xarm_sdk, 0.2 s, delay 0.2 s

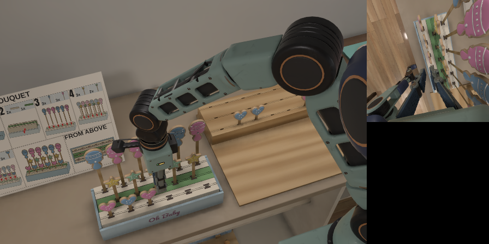R 362 358 189, 1 0 -100, 100 1 1, 15. Base. Camera -210 452 1095, 62 -18 -76, -32 -95 -3
arm.set_servo_cartesian([362.3, 358.3, 188.8, 179.1, 0.0, 90.3])
arm.set_gripper_position(91)
base.move(0.0, 0.0, 0.0)

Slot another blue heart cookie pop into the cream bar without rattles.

arm.set_servo_cartesian([350.7, 255.0, 184.7, 179.4, 0.2, 90.3])
base.move(-0.1, -0.1, 0.0)
